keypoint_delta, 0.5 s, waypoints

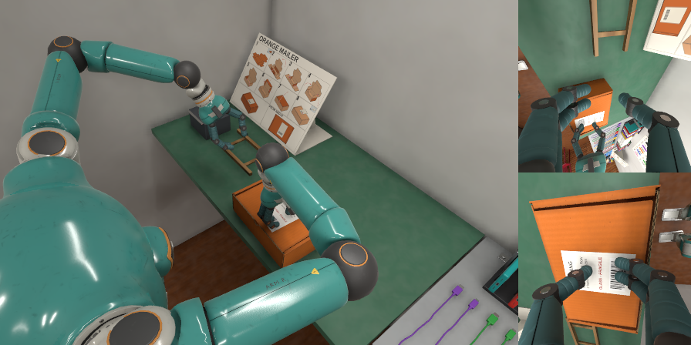R 75 748 597, 15 98 11, -81 18 -56, 31, tips 0 -26 146, 12 22 145, -12 22 145. L -55 666 822, 53 85 -6, 74 -43 51, 39, tips 0 29 146, 12 -28 147, -12 -27 146. Base. Camera 840, 2 70 71, 100 -2 0

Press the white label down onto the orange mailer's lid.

R509482495504499504491501496t500500500i500508504m500509503 L501500500503498502497502498t500501500i500501500m500500500 B500500500
